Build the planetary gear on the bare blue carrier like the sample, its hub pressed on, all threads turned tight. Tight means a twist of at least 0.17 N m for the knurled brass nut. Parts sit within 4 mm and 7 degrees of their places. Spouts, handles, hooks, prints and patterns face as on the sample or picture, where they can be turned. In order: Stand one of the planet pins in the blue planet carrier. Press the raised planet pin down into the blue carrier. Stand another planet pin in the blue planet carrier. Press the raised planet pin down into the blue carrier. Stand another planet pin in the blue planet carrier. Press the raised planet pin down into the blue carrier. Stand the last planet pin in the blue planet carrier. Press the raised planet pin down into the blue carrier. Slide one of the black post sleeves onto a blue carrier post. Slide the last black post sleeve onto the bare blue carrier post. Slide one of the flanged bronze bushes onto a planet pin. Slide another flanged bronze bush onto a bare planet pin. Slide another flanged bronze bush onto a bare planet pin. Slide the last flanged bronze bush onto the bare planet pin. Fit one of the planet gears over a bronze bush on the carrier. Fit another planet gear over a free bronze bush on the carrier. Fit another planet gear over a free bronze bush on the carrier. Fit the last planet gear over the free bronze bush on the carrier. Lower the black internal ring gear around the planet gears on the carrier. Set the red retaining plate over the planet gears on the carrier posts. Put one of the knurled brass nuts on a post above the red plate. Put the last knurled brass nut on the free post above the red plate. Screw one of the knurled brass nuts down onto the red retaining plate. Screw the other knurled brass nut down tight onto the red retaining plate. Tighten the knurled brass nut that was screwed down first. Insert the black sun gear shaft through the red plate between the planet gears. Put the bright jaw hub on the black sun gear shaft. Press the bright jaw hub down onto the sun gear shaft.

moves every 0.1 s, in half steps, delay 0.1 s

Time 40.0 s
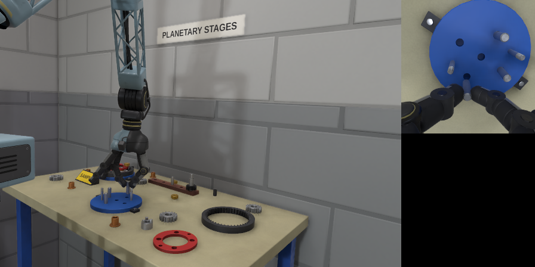C507 R443574490495600502401495513006t500483675i530608670m500512678r470599675e442404431

hold
hold
hold
R499500501497500500500t500515493i500502498m500477489r500502498
R499502501t500524488m500464480
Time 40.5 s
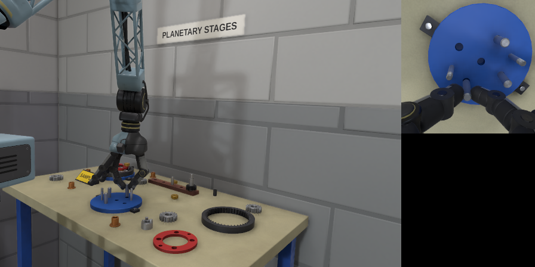C507 R442575490495600502401495513006t500483675i530608670m500512678r470599675e442405432

R500506500497500500500t500527485i500502499m500460475r500500499
R501508499t500527486i500503498r500496502
R500510500r500495502
R500508500i500502498m500460475r500496502
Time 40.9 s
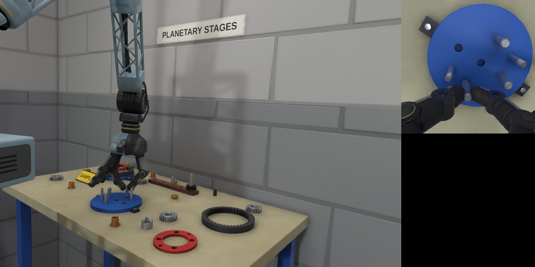C507 R442576490495600500401495513004t500484674i530606672m500512677r470599674e442406433

R500506500
hold
hold
hold
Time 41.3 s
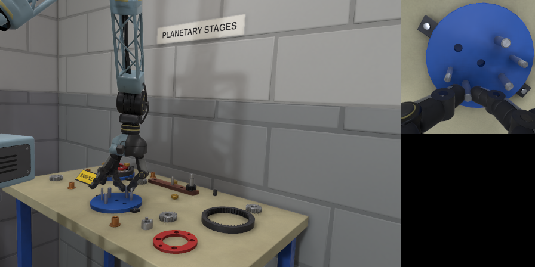C507 R442577490495600500401495513004t500484674i530602674m500512677r470595676e442406433

Rt500514495i500503498m500478490
R501502499t500501500i500501500m500499500
R501500499t500499500m500501500
R501498499
R500486500t500499499m500499499
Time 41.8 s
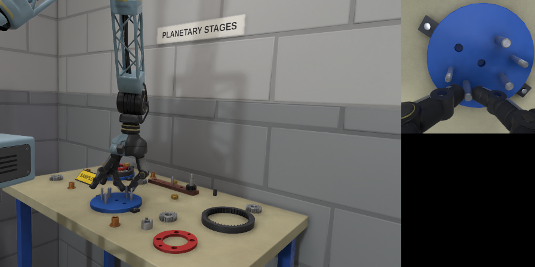C507 R442577490495600500401495513009t500483675i530602674m500515678r470595676e442406433

R501474499501500501500t500499499i500501499m500500499r500502499
R501468499t500498500i500504498m500502499r500505497
R503472497i500503498
R503484500i500511493m500503501r500513493
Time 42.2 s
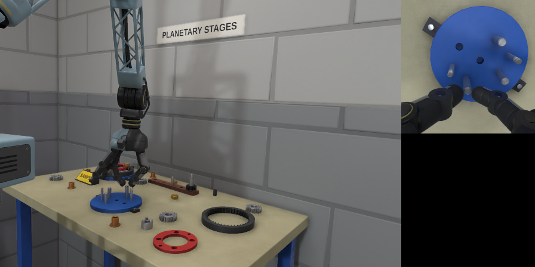C507 R443571490494600501401494513011t500481675i530605672m500516677r470599674e441403429

Rt500499501i500513491r500518489
R500500500r500518489
Ri500507495r500514490
Ri500506495r500508493
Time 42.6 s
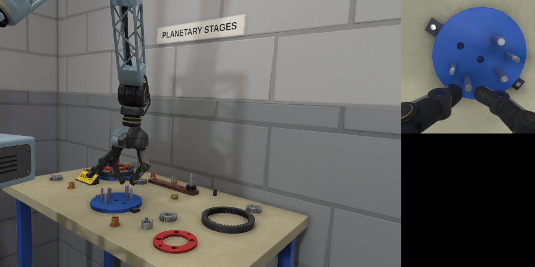C507 R443570490494600501401494513014t500480675i530617664m500518678r470618663e442402428

Rr500504496
Rt500502501i500507494m500496500r500504496
R499500501500500503500t500504501m500494500
R500502503t500504500
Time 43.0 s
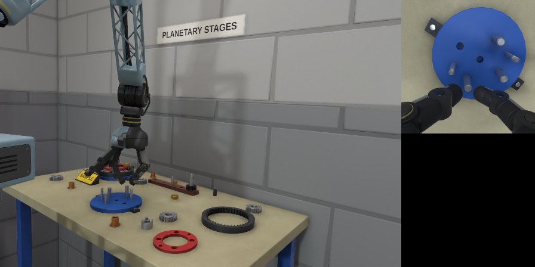C507 R442570490494600501401494513010t500481676i530623658m500515678r470620661e442403428

Rt500506500m500494500
R500502500t500506500m500494500
R499502499t500505500
Rm500498499
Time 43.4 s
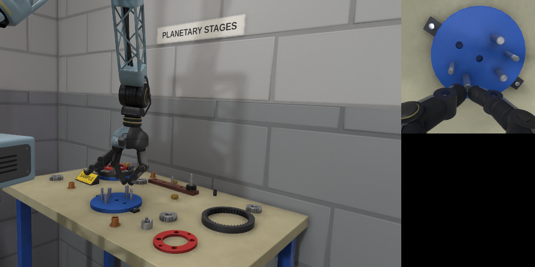C507 R443571490493600501401493513000t500487676i530625657m500509679r470620661e443403428

R500504500t500504498i500499501m500494497r500504496
R500506500t500507497i500496504m500489495r500501499
R500512500t500506497i500490508m500490496r500494504
R499516499t500503499m500494498r500496503
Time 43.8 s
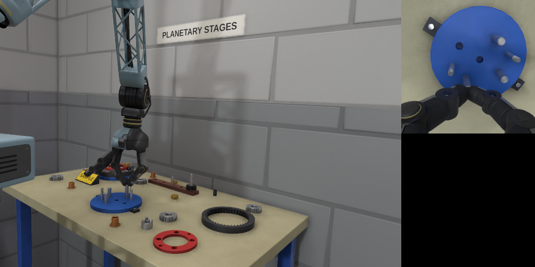C507 R443572490493600501401493513000t500489676i530620661m500507678r470616664e443404429

R497518500t500502499i500494505m500495499
R500522500t500505498i500495504m500492497r500504497
R501526501i500496502
R501524499i500500499
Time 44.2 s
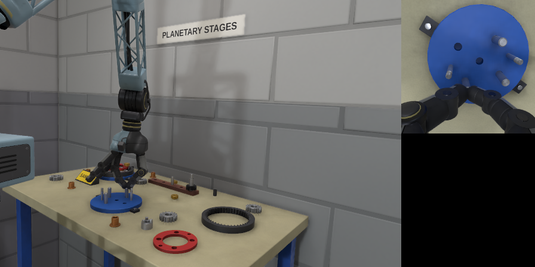C507 R442574490493600501401493513000t500488676i530612667m500507677r470612668e444405431

R501524499i500499500
R501524499i500496502
R501524499
hold
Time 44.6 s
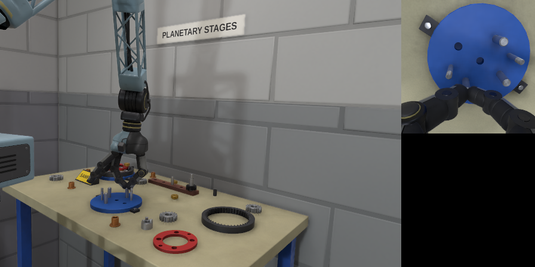C507 R442575490493600501401493512000t500488675i530610668m500507676r470613667e444405431

hold
R501526499
R501528499
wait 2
R501514499
R501496499t500504499m500494499r500502499
R500460500t500501500m500498500r500501500
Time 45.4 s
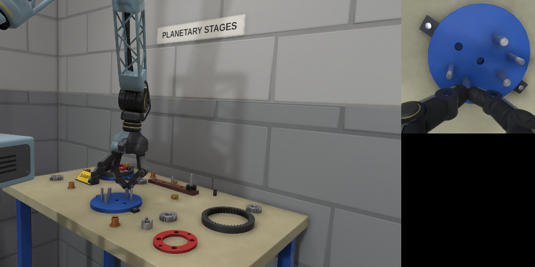C507 R443574490493600501401493513000t500488675i530608669m500508677r470613667e444405430

R505426506t500499500i500503498m500501499r500502499
R528424534t500495500i500510494m500506500r500506495
R554452565t500491500i500513491m500510500r500507494
R569484586t500489500i500510492m500511501r500508493
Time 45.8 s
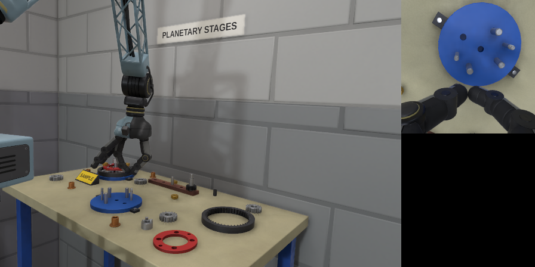C507 R448561497493600501401493512005t500484676i530617663m500513677r470618663e443401424

R571502589i500507494r500506495
R570512588e535556547
R570518588i500503498m500502500r500502498e533560548
R569524586501500501500e536566548
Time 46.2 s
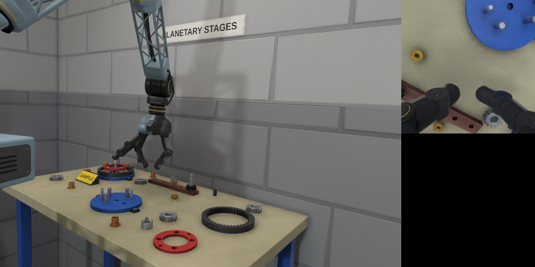C507 R463562515492600500401492512021t500477676i530624657m500521678r470624658e451413433

R567526582m500501500e535568547
R558528569r500501499e528564542
R544528554
R527524535
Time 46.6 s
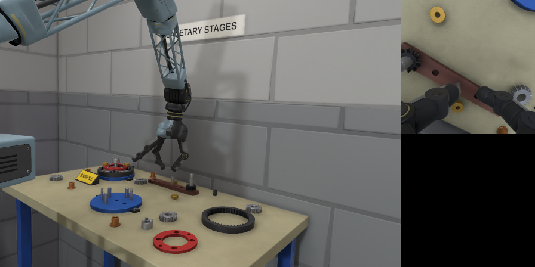C507 R475568530491600500401491512022t500476676i530624657m500521678r470624657e458426442

R516518521
R507510507
hold
hold
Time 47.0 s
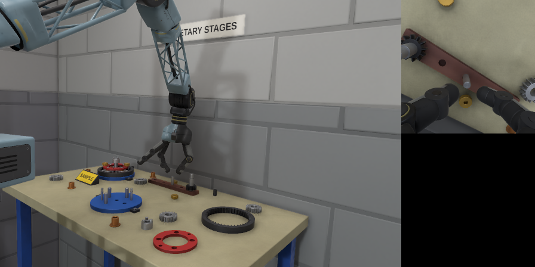C507 R477571533492600500401492512022t500476676i530624657m500521678r470624657e459430444

hold
R500516500
R500532500
R500538500
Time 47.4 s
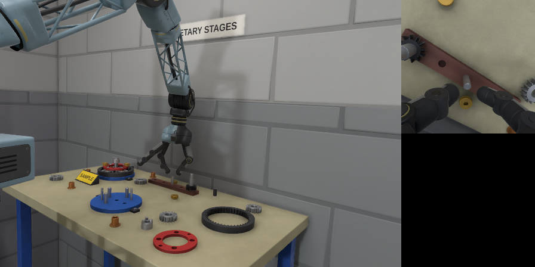C507 R477574533492600501401492512022t500476676i530624657m500521678r470624657e459431445

R500528500t500501500m500499500
R499516499t500504500m500495500
R499510499
Rt500504500m500495500
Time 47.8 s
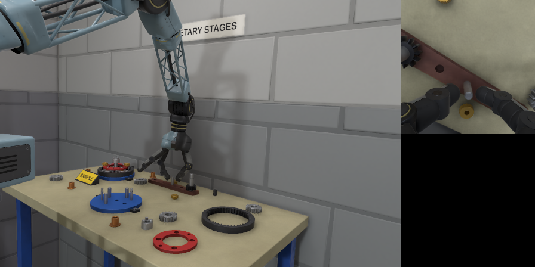C507 R477578533492600501401492512018t500478676i530624657m500519678r470624657e460434446

Rt500504500m500495500
Rt500504500m500495500
Rt500504500m500495500
Rt500499500m500499500
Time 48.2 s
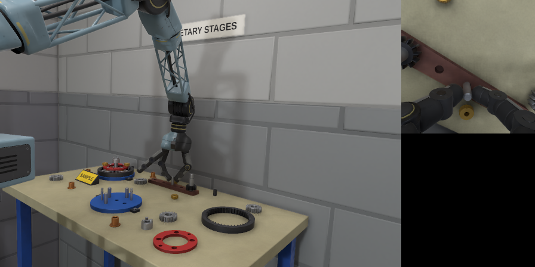C507 R477578532492600501401492512009t500482676i530624657m500514679r470624657e460434446

Rt500503499i500499501m500494498r500498502
Rt500506497i500495504m500489495r500493506
Rt500508497i500492506m500487494
Rt500508497i500493506r500492506
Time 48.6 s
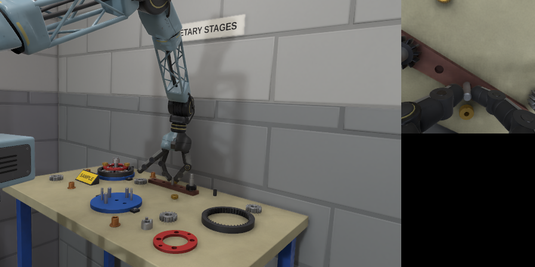C507 R477578532492600501401492512007t500482675i530619661m500512678r470619661e460434446

R500496500t500509497i500492506m500488495r500492506
R500490500i500492506r500492506
R500486500i500492506r500492505
R500482500t500508497i500492505r500492505
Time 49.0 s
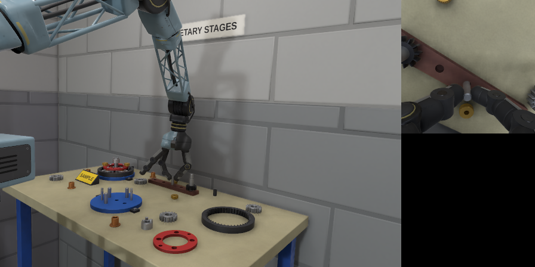C507 R477577532492600501401492512006t500483675i530611668m500512678r470610668e460433446

R500476500r500492505
R496466496i500497502r500492505
R483452472i500496502r500492504
R468444445
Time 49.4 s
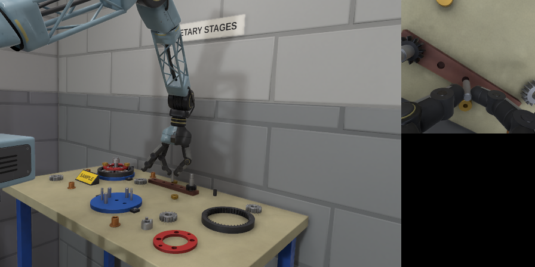C507 R476571532492600501401492512006t500483675i530606672m500512678r470602673e459430444

R455450422i500498501
R447464410499500499500i500497501r500497501
R443478403499500499500
R443484400
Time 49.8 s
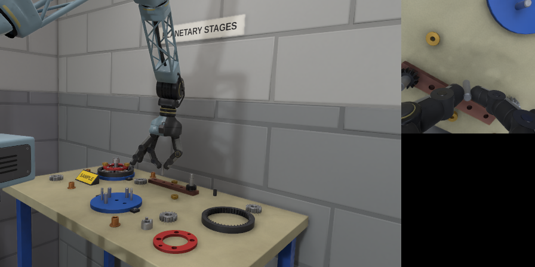C507 R465562513493600501401493513006t500483675i530600674m500512678r470596676e451411431

R443490400i500496502
R443494403500500500500
R443498403
R445502401
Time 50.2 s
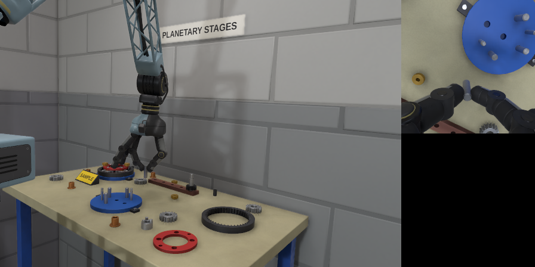C507 R453560492494600502401494513006t500483675i530596676m500512678r470595676e444399421

R447518407
R454534420497500500500
R471552453
R488562484
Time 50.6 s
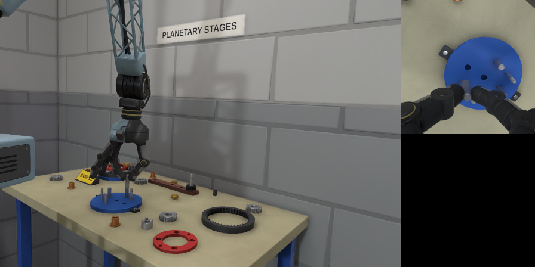C507 R444565476495600502401494513006t500483675i530596676m500512678r470595676e440395417

R499554499
R501532501
R500512500
hold
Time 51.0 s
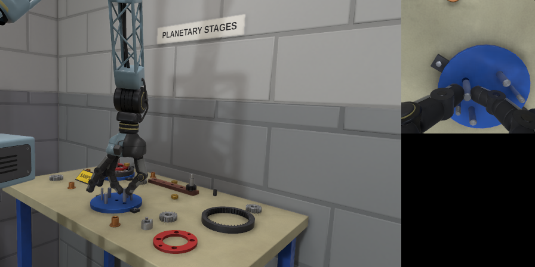C507 R444575476494600501401494513006t500483675i530596676m500512678r470595676e443401425

hold
hold
R500500500t500511496i500501499m500484493r500502499
R500504500t500519491i500504498m500471485r500504498
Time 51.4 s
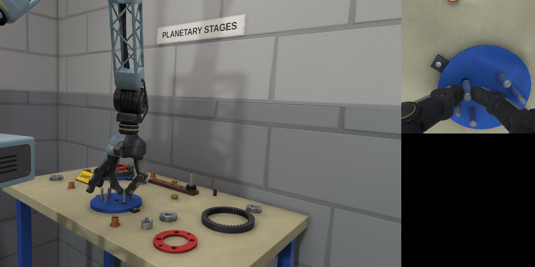C507 R444575476494600501401494513006t500483675i530596676m500512678r470595676e443401425

R500506500t500527486i500503498m500460476r500503499
R500508500t500527486i500500499m500460475r500501500
R500508500i500497501r500498501
R500508500r500497501
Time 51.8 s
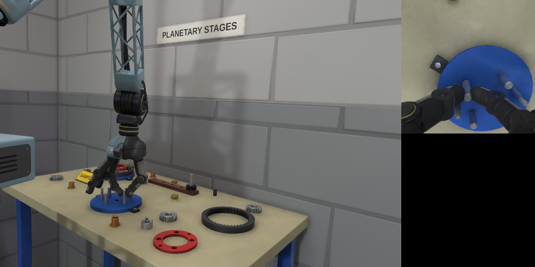C507 R444576476494600501401494513004t500484675i530597675m500512677r470598675e443402426

R500506500
hold
R500504500
hold
Rt500520491m500468483r500499500
Rt500507497m500488495r500499500
R500502500t500499500m500499500r500501500
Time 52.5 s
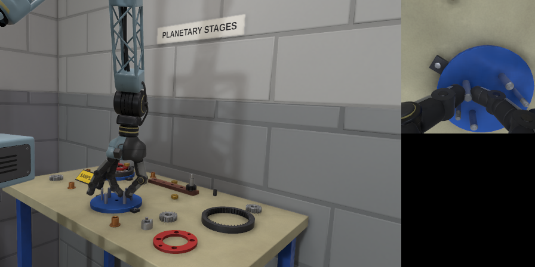C507 R444577476494600501401494513005t500484675i530595676m500512677r470595676e443402427

R500500500m500501500r500501500
R500498500t500499500
R500486500t500499500
R501474499t500498500m500500499
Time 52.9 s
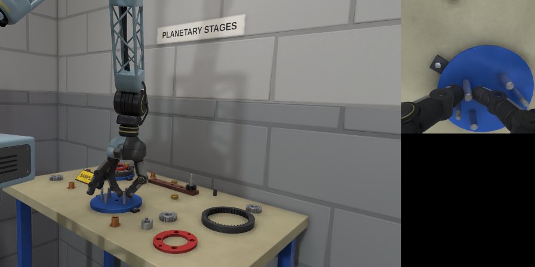C507 R444576476494600501401494513009t500482675i530595676m500515678r470596676e443402426

R503470497
R501474499
R501484501499500501500i500512494m500503500r500512494
Rt500500501i500517491r500517491
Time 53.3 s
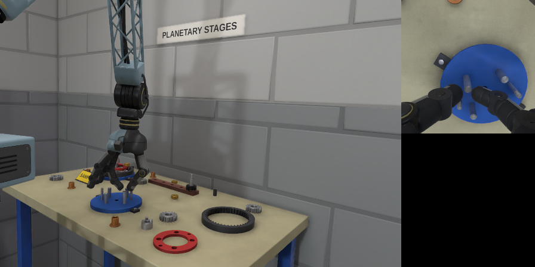C507 R444571476494600501401494513011t500481675i530596675m500515677r470596676e442399422

Rt500499501i500517490m500503501r500517490
Ri500516489r500516489
Rt500501500i500514489m500500501r500514489
Rt500505500m500495500
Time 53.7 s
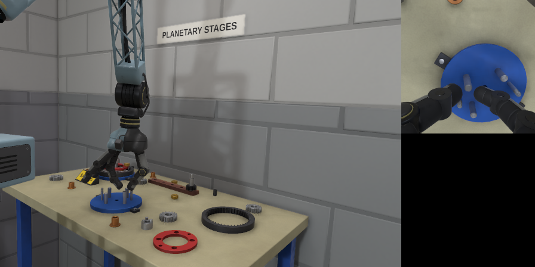C507 R444570476494600500401494513014t500480676i530620661m500518678r470620661e442399421

R499502499
Rt500505500m500494500
R500502500t500505500m500495500
R501502501t500505500m500495500
